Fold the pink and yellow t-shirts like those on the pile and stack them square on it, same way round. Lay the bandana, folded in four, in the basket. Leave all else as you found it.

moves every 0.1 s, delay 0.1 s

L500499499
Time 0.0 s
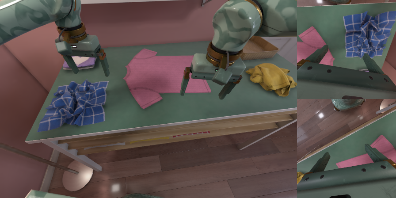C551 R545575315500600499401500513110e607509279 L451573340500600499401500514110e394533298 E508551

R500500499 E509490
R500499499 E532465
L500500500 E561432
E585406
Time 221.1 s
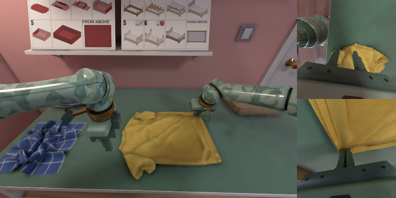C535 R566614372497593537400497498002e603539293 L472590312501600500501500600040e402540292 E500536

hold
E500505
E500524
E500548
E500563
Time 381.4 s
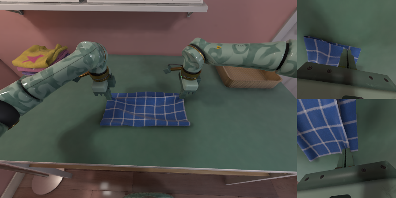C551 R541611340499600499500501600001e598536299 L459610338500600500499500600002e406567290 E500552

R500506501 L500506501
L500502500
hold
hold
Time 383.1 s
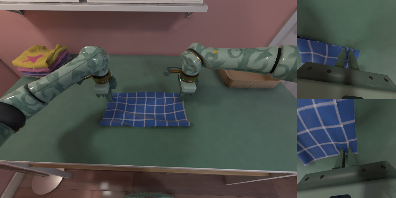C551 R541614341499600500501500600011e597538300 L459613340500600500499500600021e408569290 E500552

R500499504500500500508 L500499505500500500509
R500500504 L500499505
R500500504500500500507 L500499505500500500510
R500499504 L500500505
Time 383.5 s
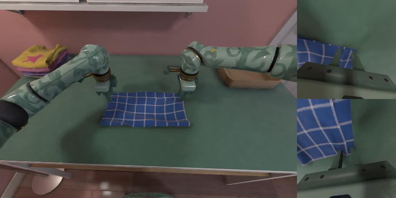C551 R541614343499600499501501600031e596538300 L459613342500600500500500600040e409569291 E500552

R500500503 L500500504
hold
hold
hold
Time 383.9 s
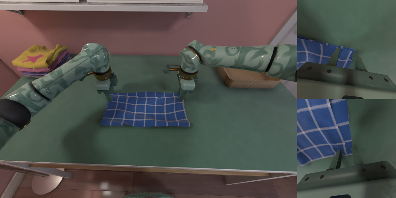C551 R541614344499600499501501600032e595538300 L459613344500600500499500600040e410569292 E500552

R500493500501499500500 L500493500500501500500
R500486500501499500503 L499486500
R500481500501498500500 L499481500501503500500
R500479499501495499500 L500480499501505500500
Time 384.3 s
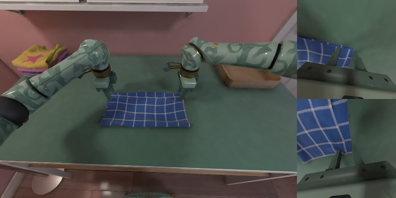C551 R541609344499600500499500600035e596535300 L459608344500600500502500600040e409566293 E500552

R499482496500491499500 L500483499500509500500
R497487493500487500500 L499488499499513500500
R494490490500486500500 L498490499500514500500
R492490488500486500504 L498490498500514500500
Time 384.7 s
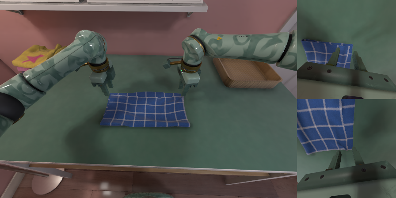C551 R540603342500600501482499598035e597531299 L459603344500600501518499598040e408563293 E500552

R490489485500486500500 L498490498500514500500
R490488483500486500500 L498490498500514500500
R489488481500485499500 L497489498500514500500
R489488481500486499500 L497489498500514500500
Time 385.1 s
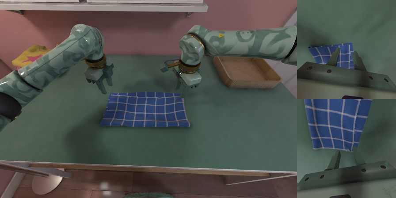C551 R535598335500600501461499592039e597527299 L458598343500600501539499592040e407561294 E500552

R490491484499489500500 L497492498500511500500
R493493489499492500500 L498494498500508501500
R496496494
R499499497500499500500 L500498500500501500500
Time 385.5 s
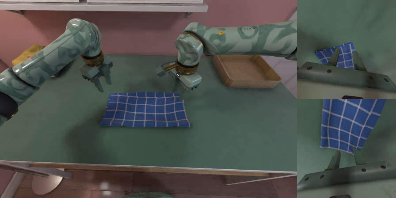C551 R532595330501600501450500587039e596525299 L457596343500600500550500586040e406560294 E500552

L500499500
hold
R499499500500499500505
R496500500500497500500
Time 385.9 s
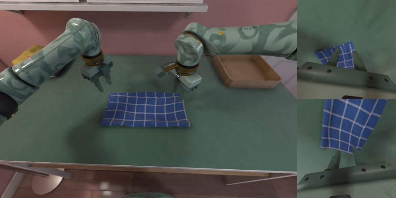C551 R532595330500600501449499586044e596525299 L457596343500600500550500586040e406560294 E500552

R493501501500494500507
R489503502500490500500
R485504503500487500507
R484504503500486500500
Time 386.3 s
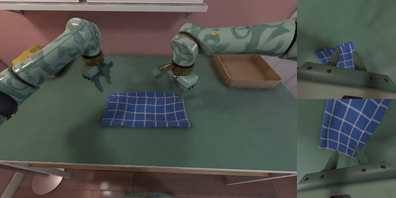C551 R527596331500600501438500578058e592525301 L457596343500600500550500586040e406560294 E500552

R485504503500485500507
R486504502500485500500
R487504502500486500507
R487504503500486501500
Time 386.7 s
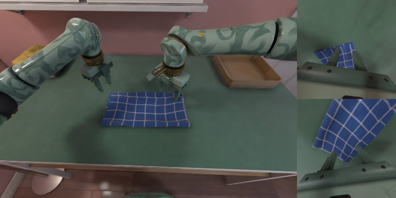C551 R521598332500600500422500563072e585526303 L457596343500600500550500586040e406560294 E500552

R487504503500485501507
R489504502500486500500
R490504502500486500507
R490504502500485500500
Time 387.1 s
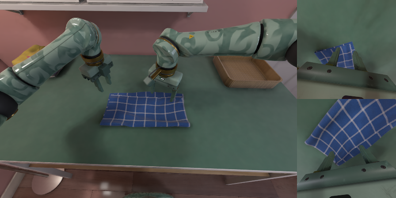C551 R516600334500600500411500545086e580527305 L457596343500600500550500586040e406560294 E500552

R491505502500485500506
R491506503500486500500
R490508504500486500504
R488511505500486500500
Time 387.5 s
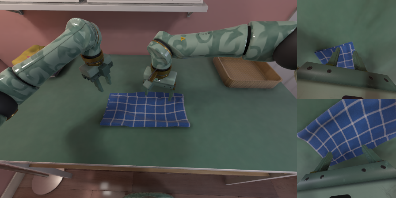C551 R512603335500600499403500524096e575528306 L457596343500600500550500586040e406560294 E500552

R487514505501486500504
R490514505501486500500
R493513504500487500500
R496512502500491500500
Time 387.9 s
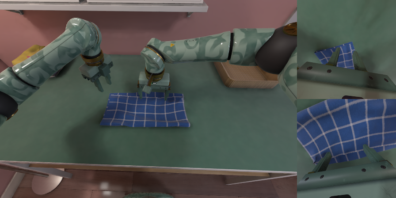C551 R507610337500600499400500501100e569532307 L457596343500600500550500586040e406560294 E500552

R499512501
hold
R500502500
hold
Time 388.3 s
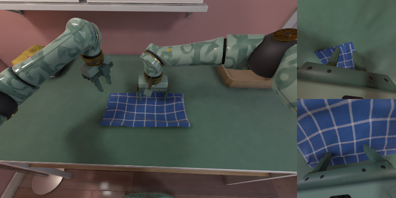C551 R507613338500600500400500500100e568534307 L457596343500600500550500586040e406560294 E500552

hold
hold
R500500499
R500501499
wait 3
R500500499
hold
R501500500
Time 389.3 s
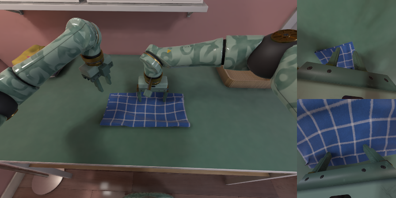C551 R507613338500600500400500500100e568535307 L457596343500600500550500586040e406560294 E500552

R501500502
R500500503
R499500504
R500500504
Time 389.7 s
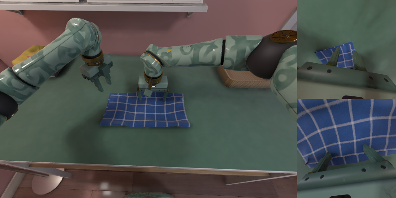C551 R507614339500600500400500500100e568535307 L457596343500600500550500586040e406560294 E500552

R500500504
R500500504
R500500505
R501499504
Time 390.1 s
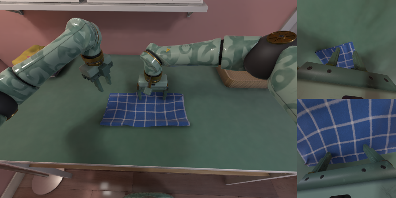C551 R507614341500600500400500500100e567535307 L457596343500600500550500586040e406560294 E500552

hold
R500500501
hold
hold
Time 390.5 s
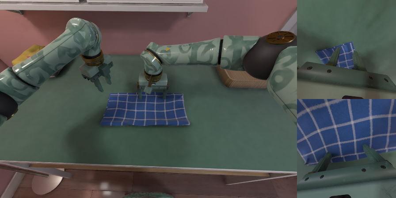C551 R507614342500600500400500500100e566535307 L457596343500600500550500586040e406560294 E500552

hold
R500499501
R500499503
R500500504
R500500504
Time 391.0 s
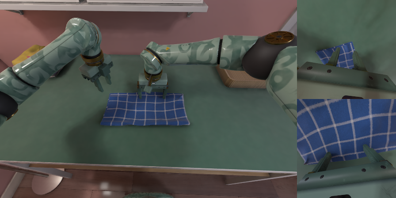C551 R507614343500600500400500500100e566536307 L457596343500600500550500586040e406560294 E500552

R500500505
R500500504
hold
R500500501
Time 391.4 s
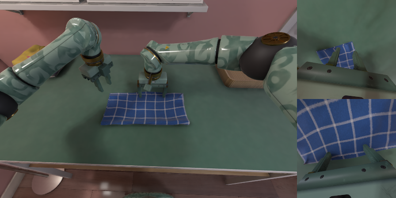C551 R507614345500600499400500500100e565536307 L457596343500600500550500586040e406560294 E500552

hold
hold
R501497500500500500497 L500500500500504500500e503505500
R501494500 L500500501500507500500
R501491499 L500501501500511500500
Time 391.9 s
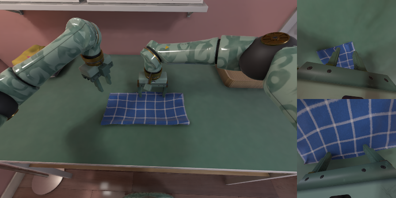C551 R507613345500600500400500500097e565535307 L457596343500600500554500584040e407561294 E500552

R500488499501500500497 L500501502500514500503
R500487499 L500502502500515500500
R500487498500500500494 L501502502500516501500
R497489494 L501502502500516501500
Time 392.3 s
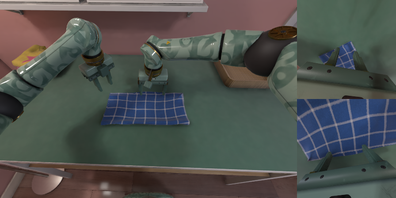C551 R508608345500600500400500500088e566532307 L457597344500600500570500572043e409563294 E500552

R494491489500500500493 L501502502500515500500
R491491483 L501502501500515500500e501500501
R489491479500500500493 L502502501500516500500e500496501
R486491476 L502502502500516500500
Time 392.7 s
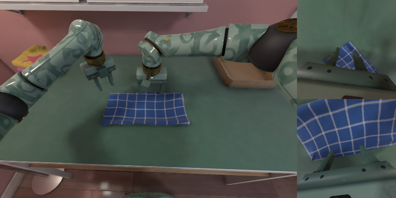C551 R505604339500600501400500500074e566529307 L457598345500600500585500553043e410563294 E500552

R484491474500500500493 L502503502500515500500
R482492474 L502504501500515500500
R482494475499500500493 L502503501500515500500
R481496477 L502503501501515500500e502503500
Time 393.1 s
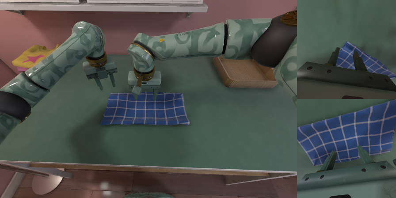C551 R497601327500600500400500500060e563526306 L458600346500600499596500530043e412565294 E500552

R480497480500500501495 L503503500501514500500
R476498482 L503503500500511500500e500500501
R473500483500500500496 L503503499500508500500
R470502484 L502504499500506500500
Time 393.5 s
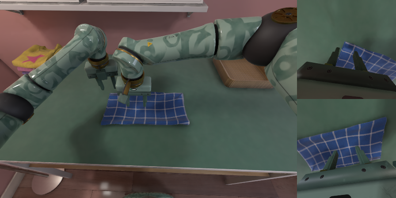C551 R486600319500600500400500500051e555526306 L459601346500600500599500513043e412565294 E500552

R469503486500500500496 L502504499500505500500
R468504488 L502503499500505500500
R468504490500500501497 L502503499500505500500
R468505491 L502503499500504500500
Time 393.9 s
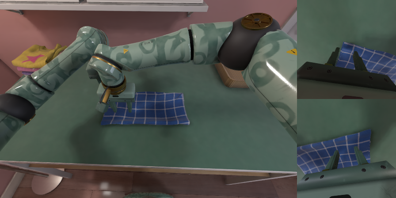C551 R473602314500600500400500501044e542529304 L460603346500600500600500505043e413567294 E500552

R469506492 L502503499500504500500
R475506494 L501503499500504500500
R482504497
R491502499 L501500499501501500500
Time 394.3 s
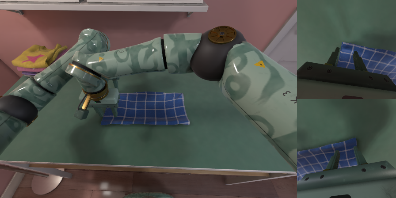C551 R463604312500600500400500500044e531532300 L461604346500600499600500500043e414568294 E500552

hold
hold
hold
R499503499500500499500 L500503500
